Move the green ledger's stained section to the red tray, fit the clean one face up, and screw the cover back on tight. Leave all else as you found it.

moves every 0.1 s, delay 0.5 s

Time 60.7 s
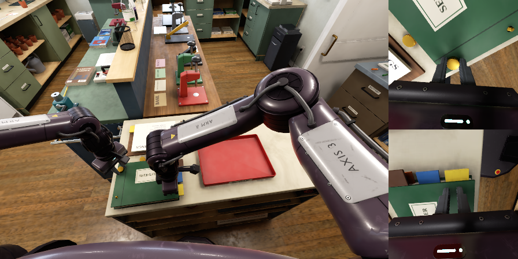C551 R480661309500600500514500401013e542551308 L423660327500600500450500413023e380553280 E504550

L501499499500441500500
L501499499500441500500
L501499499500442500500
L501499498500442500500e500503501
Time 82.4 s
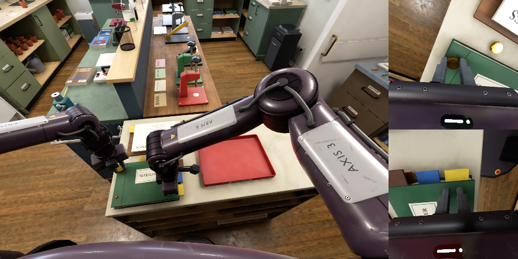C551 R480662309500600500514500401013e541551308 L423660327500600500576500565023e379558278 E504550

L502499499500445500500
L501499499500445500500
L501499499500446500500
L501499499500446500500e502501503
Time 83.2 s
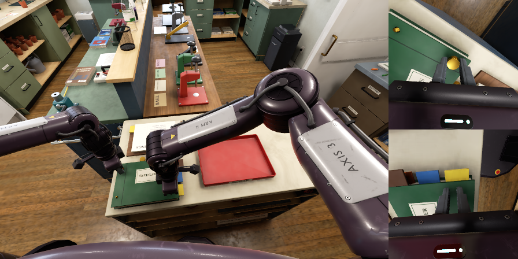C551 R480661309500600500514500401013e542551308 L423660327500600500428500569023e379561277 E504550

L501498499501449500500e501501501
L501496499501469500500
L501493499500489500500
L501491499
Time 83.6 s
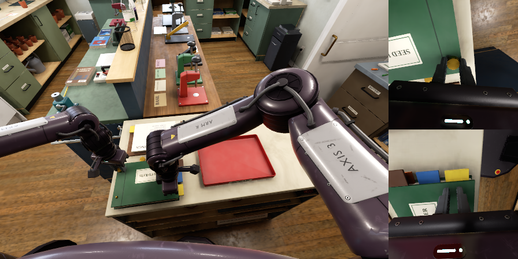C551 R480662309500600500514500401013e541551308 L423660327500600500400500493023e379562276 E504550

L501492499
L501495498
hold
hold
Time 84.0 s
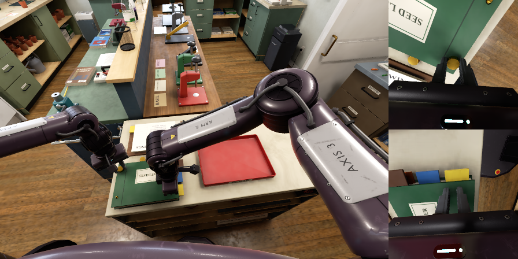C551 R480662309500600500514500401013e541551308 L423659327500600500415500447023e378562276 E504550

hold
R501490499 L501499504500504500500
R504481499500500500508 L502499510500507500500
R514480499 L503498516500511500500
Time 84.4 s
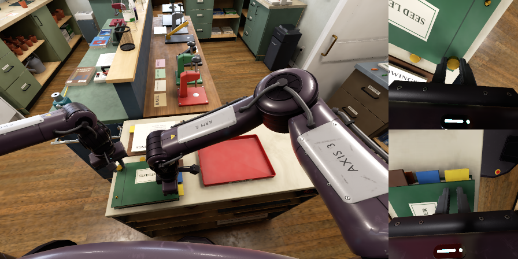C551 R480662309500600500514500401013e541551308 L423657327500600500415500447023e378561275 E504550

R526485498500500501517 L503499520501515501500
R533491498 L504499522501516501500
R536496497500500500509 L504500521500515500500
R536499497e527492499 L502510516500511500500
R535498497500500500510 L501521509500507500500e510506513
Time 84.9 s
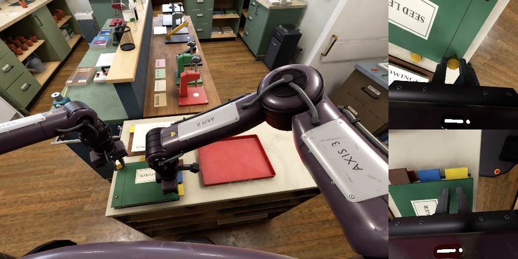C551 R481657309500600500514500401013e545547308 L424657330500600500412500453023e380561279 E504550

R534498496 L500524503501504500500e508506510
R534498497500500500505 L501521500501501500500
R530498497 L501516498
R523498498 L501509499500500500510
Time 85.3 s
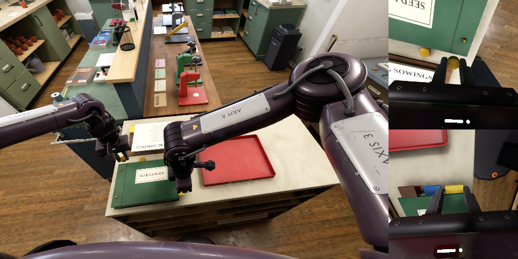C551 R495653308500600500514500401039e559543308 L424657340500600500403500475023e384563285 E504550

R513499499 L501504499
hold
R501500498500500499500
hold
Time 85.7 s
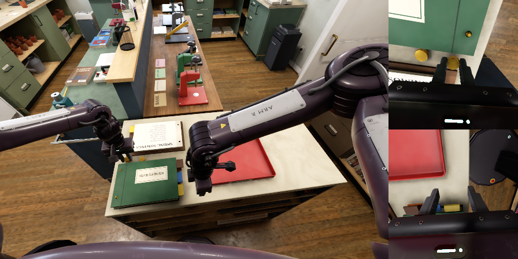C551 R509652307499600500514500401054e572540306 L425667341500600500402500479023e386565288 E504550

hold
hold
hold
hold
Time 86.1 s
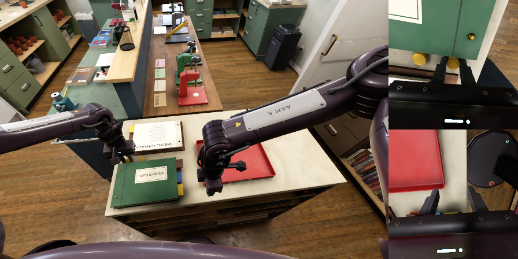C551 R514652308500600500514500401054e574540306 L424669342500600500402500480033e386566288 E504550

L500490499500509500500
L500479499500520500500
L502467499500532500500
L504461498500542501500
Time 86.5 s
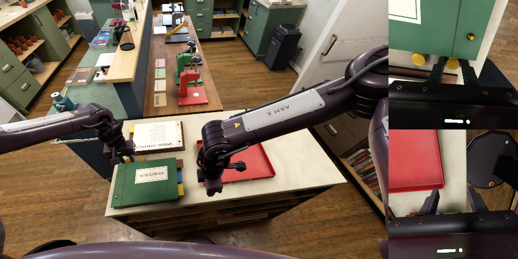C551 R514652307500600500514500401054e574540306 L424669341500600500402500480033e386566288 E504550

R501499499 L510469498499547501500e502485504
L515482497497549501503e510489514
L520492497497549503500e514493518
L522498497497549503505e517496520
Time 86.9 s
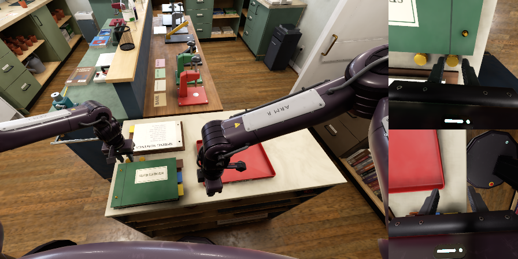C551 R514652307500600500514500401054e574540306 L424663341500600500400500500033e385562287 E504550

L523501496498549504500e518492520
L523501496499549504500e520487520
L523500496499549504500e519489518
L523500497500549504500
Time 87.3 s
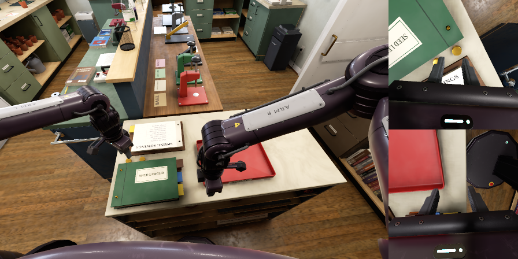C551 R514652308500600500514500401054e574540306 L429652341498600498425500566033e387557290 E504550

L524500498501549504500
L524501498502549504504
L525501499503549504500e514494510
L525500498503549503506e512492508
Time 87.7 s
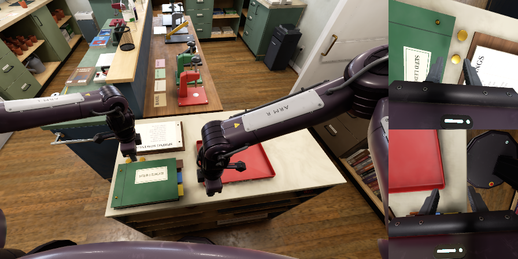C551 R514653307500600500514500401054e574540306 L439653340491600499491500600038e395553298 E504550

L526499498503549502500
L526500498504549502500
L526501498504549501500
L527500498504549500503e499496499
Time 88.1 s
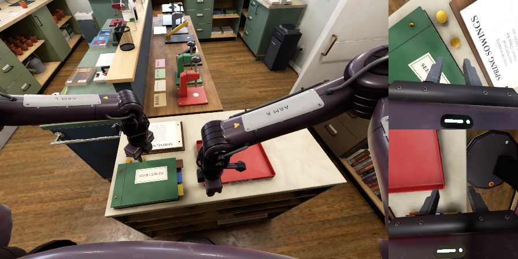C551 R514652307500600500514500401054e574540306 L449654339488599509561500579038e400551302 E504550

L527500497504549499500e499496499
L527500496504549498500e497501498
L527501495503549497500e495505497
L527501495503549497503e496509498
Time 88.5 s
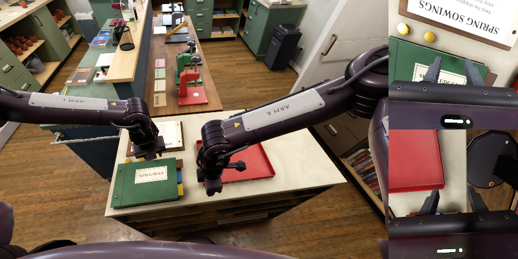C551 R514652307500600500514500401054e574540306 L460654339496598521599501516044e402549304 E504550

L527500494503548497500
L525500494502545496500
L519499495501535497500
L512499496501524498500
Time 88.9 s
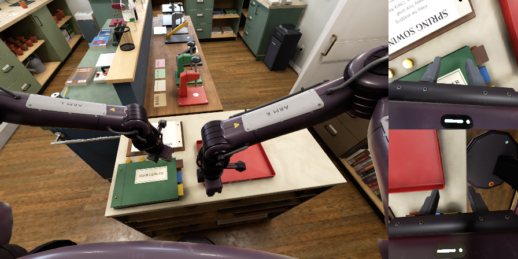C551 R514652307500600500514500401054e574540306 L472655338515596523583500445047e401548303 E504550

L507499497501512499500
hold
L500499498500500500500
hold
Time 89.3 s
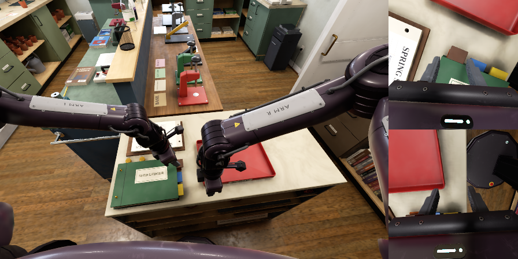C551 R514652307500600500514500401054e574540306 L483655336531594509529500404050e403549304 E504550

hold
hold
L501506499
L501512499
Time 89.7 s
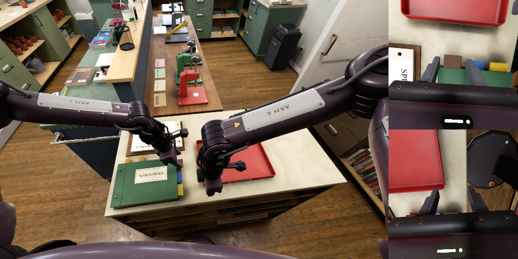C551 R514652307500600500514500401054e574540306 L485655335534594505513501401050e404549305 E504550

L500515499
L500515500
L500513499
L500509499500500500500
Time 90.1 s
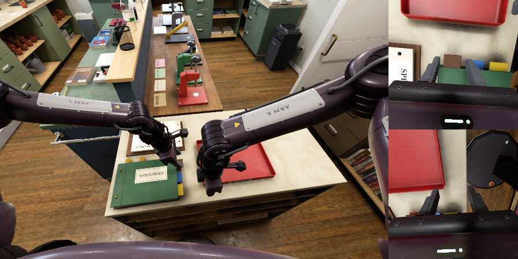C551 R514652307500600500514500401054e574540306 L485656335534594505514500401050e404549305 E504550

hold
hold
L500500499500500500476
L500500499
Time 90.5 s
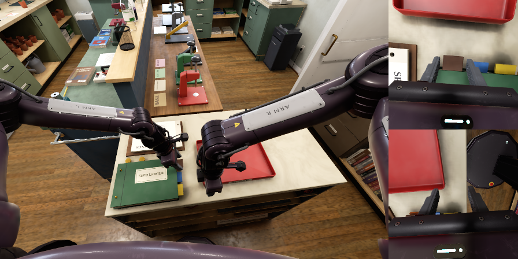C551 R514652307500600500514500401054e574540306 L485662336533594505514500401050e406553306 E504550

hold
hold
hold
hold
hold
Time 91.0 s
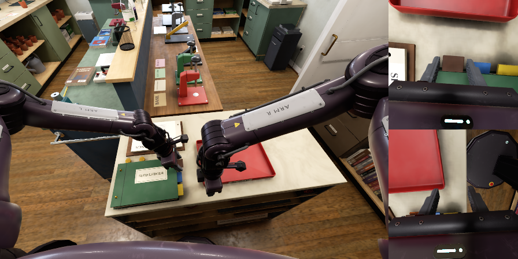C551 R514652307500600500514500401054e574540306 L485664336534594505513500401050e406554306 E504550

hold
L501493499
L501486499
L498481498
L493477497
L482470496
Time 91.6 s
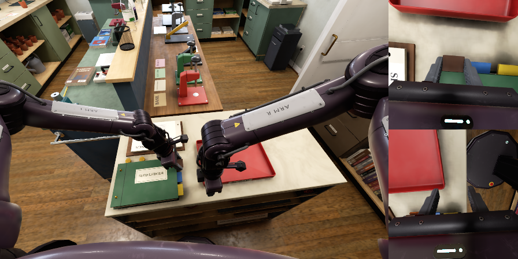C551 R514652307500600500514500401054e574540306 L485664336534594505513500401039e406554306 E504550

L471465495
L460473492e467493470
L451484489
R500500499 L447492488e466508460
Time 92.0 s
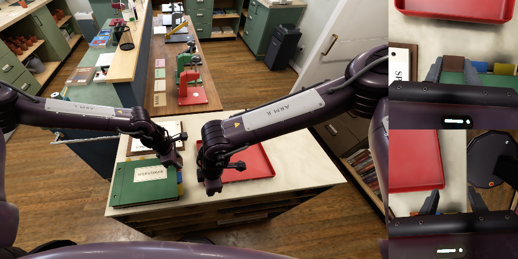C551 R514652307500600500514500401054e574540306 L484658335534594505513500401039e402550304 E504550

R499500499 L447496488e469513458
R493500500500500502500 L447498488e475510459
R486501500500500503500 L447498488e479510459
R479502500500500504500 L447497488e483512460
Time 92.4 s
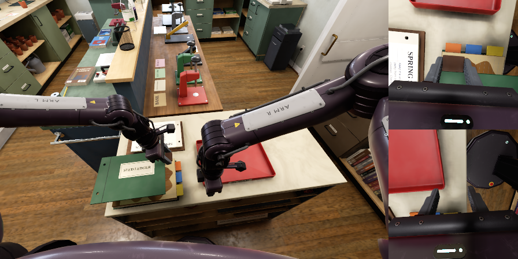C551 R514652307500600500514500401054e574540306 L469646333534594505513501401039e387547290 E504550

R474503499499500505500 L446498488
R472502499499500506500 L447498489
R473502500500500506500 L451498489
R474502500500500506500 L462498491
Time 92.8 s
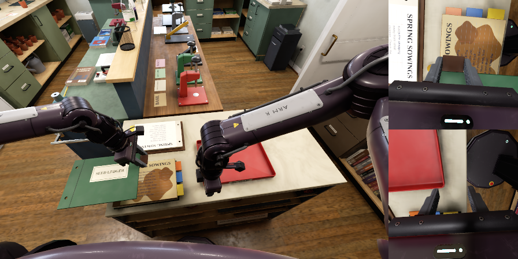C551 R511653308498600500514500401054e573541307 L446644328535594505513501401039e375552270 E504550

R474502500499500506500e485507502 L475498494
R478502499499500505500 L488498497
R483501500500501503500
R491500499500501502500
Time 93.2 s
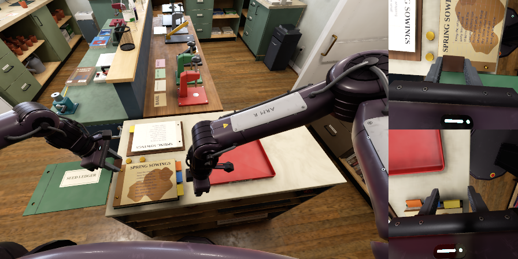C551 R500654308491600499514500401054e568545308 L422644324535594505513501401039e371557253 E504550

hold
hold
R501507498500499500497
R501514498500499500496
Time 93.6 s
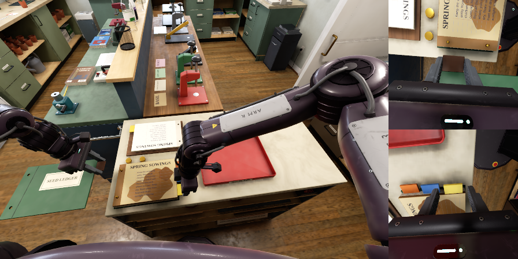C551 R489654308484599497514500401054e564547309 L413643322534594505513500401039e371557249 E504550

R501516498
R502514499
R502511498
R502508498
